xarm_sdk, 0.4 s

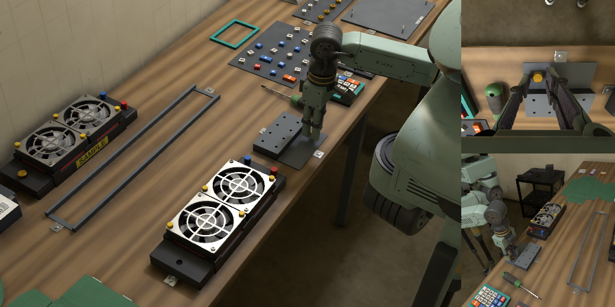R 537 -236 39, 0 0 -100, -5 100 0, 29. Base. Camera 20 813 1025, 43 -59 -68, -80 -60 1
arm.set_servo_cartesian([536.8, -235.5, 39.3, 179.8, 0.2, -177.0])
arm.set_gripper_position(207)
base.move(0.0, 0.0, 0.0)

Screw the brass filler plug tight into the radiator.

arm.set_servo_cartesian([536.7, -235.7, 33.8, 179.9, 0.3, -176.3])
arm.set_gripper_position(65)
base.move(0.0, -0.1, 0.0)
